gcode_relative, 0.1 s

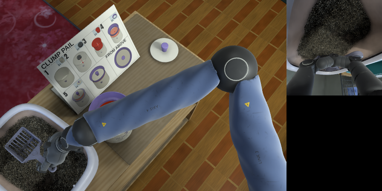R 831 129 150, 33 49 -81, -75 65 9, 0, tips 0 -2 164, 15 -24 120, -15 32 179. Base. Camera 444 -27 1173, 30 -26 -92, -65 -76 0

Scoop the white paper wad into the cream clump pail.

G91 G1 X-5.6 Y21.5 Z-0.4
M100 (index) 0.0 -1.2 -1.2
M100 (base) -0.1 -0.5 0.0
